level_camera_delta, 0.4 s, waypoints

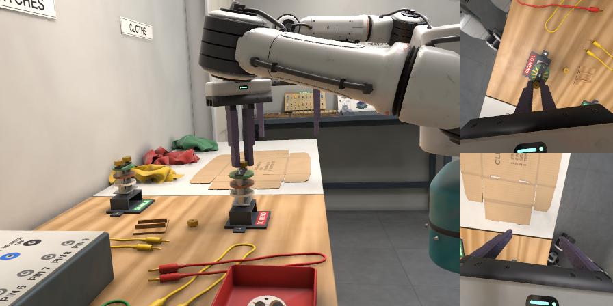R 144 142 1126, 0 100 0, 98 0 -18, 128. L 17 170 904, 0 100 0, -93 0 -37, 18. Base. Camera 294, -1 17 99, 100 6 0

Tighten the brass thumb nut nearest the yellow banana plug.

R500500500500500500501 L500500500500508500515 B500500500
